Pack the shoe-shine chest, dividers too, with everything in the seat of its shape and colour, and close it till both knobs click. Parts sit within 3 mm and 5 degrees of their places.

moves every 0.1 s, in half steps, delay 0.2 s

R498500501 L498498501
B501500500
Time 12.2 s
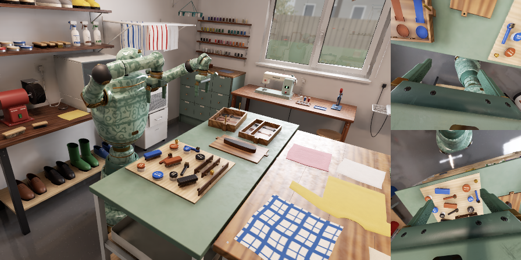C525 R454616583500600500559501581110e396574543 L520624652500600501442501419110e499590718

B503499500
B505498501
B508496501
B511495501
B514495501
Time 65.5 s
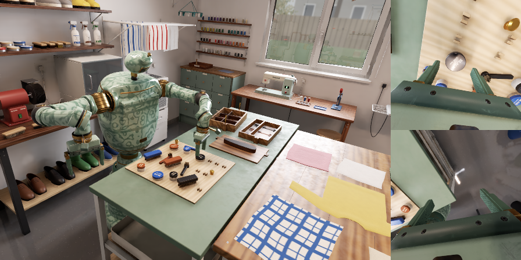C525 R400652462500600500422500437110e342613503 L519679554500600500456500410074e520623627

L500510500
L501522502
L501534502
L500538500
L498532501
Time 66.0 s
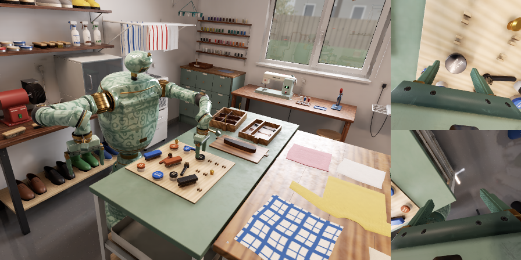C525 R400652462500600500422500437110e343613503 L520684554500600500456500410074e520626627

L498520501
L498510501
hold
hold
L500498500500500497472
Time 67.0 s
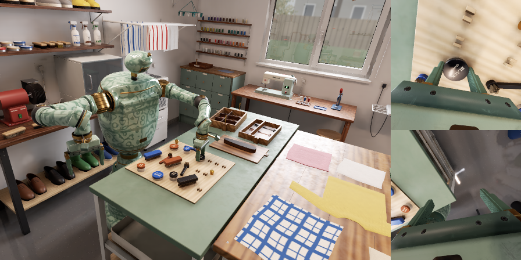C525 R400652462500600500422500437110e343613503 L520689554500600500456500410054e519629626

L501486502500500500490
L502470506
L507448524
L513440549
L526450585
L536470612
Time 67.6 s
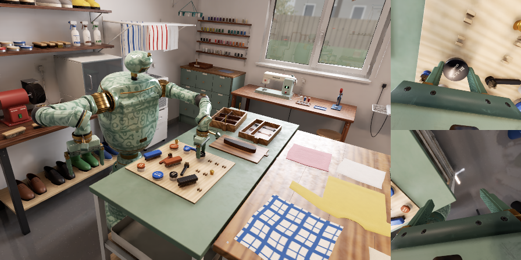C525 R400652462500600500422500437110e343613503 L521681557501600500456500410054e523624632

L539486622
L538494625
L538498625
L538498625
L539498627
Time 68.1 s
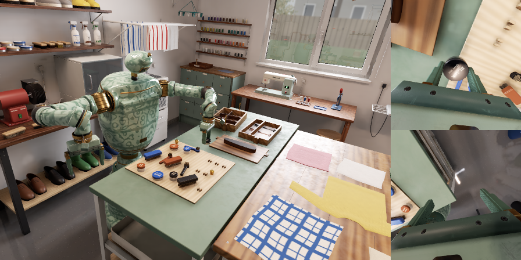C525 R400652462500600500422500437110e343613503 L531676587501600499456500410054e531621664

L539498627
L538498625
L539498627
L540498629
L540498624
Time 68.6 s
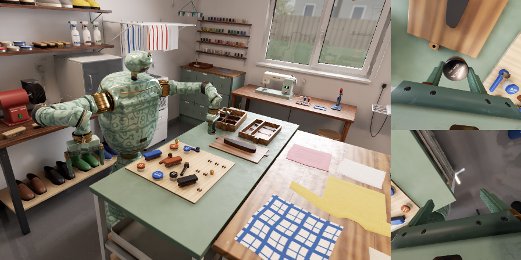C525 R400652462500600500422500437110e343613503 L541675621500600499456500410054e526621696

L540498624
L540498624502500499500
L540498624
L538498625
L539496622
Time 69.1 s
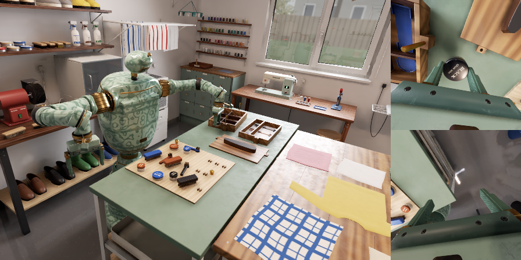C525 R400652462500600500422500437110e342613503 L552675655500600500456500410054e512621719

L540496624
L540498624
L540498624
L539496622
L540496624
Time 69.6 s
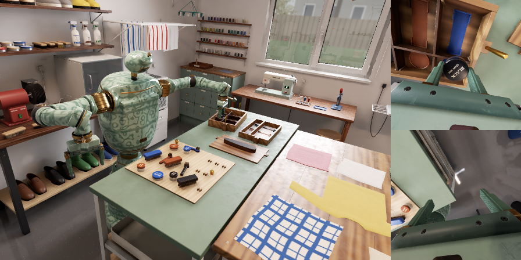C525 R400652462500600500422500437110e342613503 L563674689500600500456499410054e501620729

L540498624500500497500
L539498620
L536500609
L531502591
L521508564
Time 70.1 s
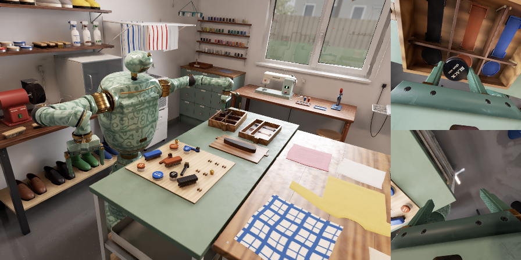C525 R400652462500600500422500437110e343613503 L573673722500600499456499410054e501620729

L512512533
L505508514
L502502503
hold
hold
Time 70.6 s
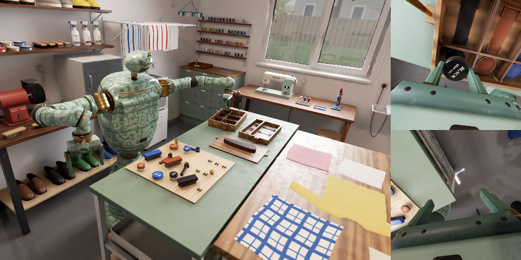C525 R400652462500600500422500437110e343613503 L577675734501600500456500410054e505620726

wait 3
L500508500501500502500
L499518498
L500530497501500502500
L500540500
L500540500
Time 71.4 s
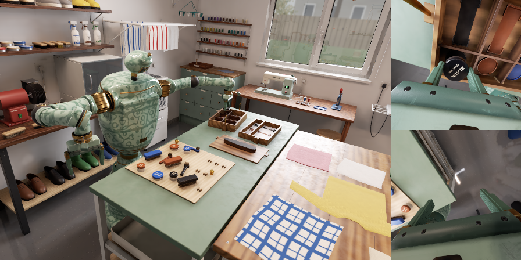C525 R400652462500600500422500437110e343613503 L577678734500600500456500410054e505621725

L500532500
L500518500
L498510501
L498508501
L498510501
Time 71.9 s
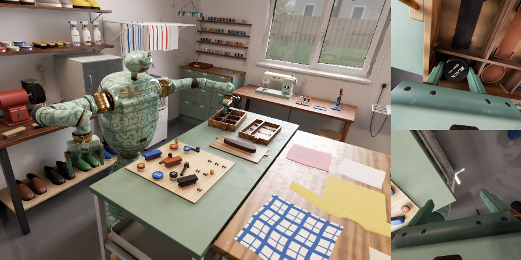C525 R400652462500600500422500437110e343613503 L578687733499600501456500410054e506622724

L500508500
hold
hold
L500502500500500500511
hold
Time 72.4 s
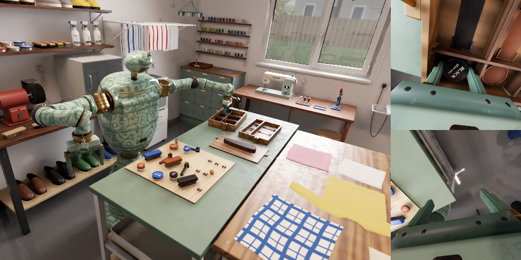C525 R400652462500600500422500437110e343613503 L577689734499600501456500410054e506622724

hold
hold
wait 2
L498486501
L498470501
L499444498
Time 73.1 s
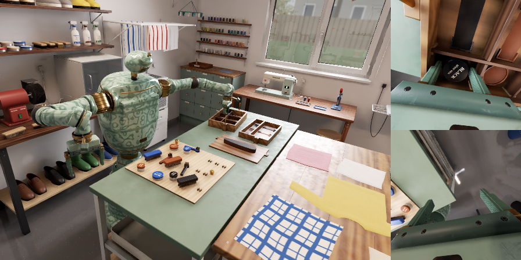C525 R400652462500600500422500437110e343613503 L577689734500600501456500410065e507622724

L493428490500504500500
L467448454500516500500
L442474419500526500500
L427490398500532500500
L426498393500534503497e460494526
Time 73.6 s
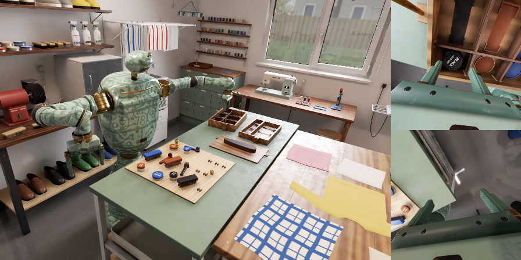C525 R400652462500600500422500437110e343613503 L573676727500600501449501414065e498619731

L426502390498534504500
L428502392498534504500
L426500393498534501500
L424500394498534501500
L423500393498534504500e513506493
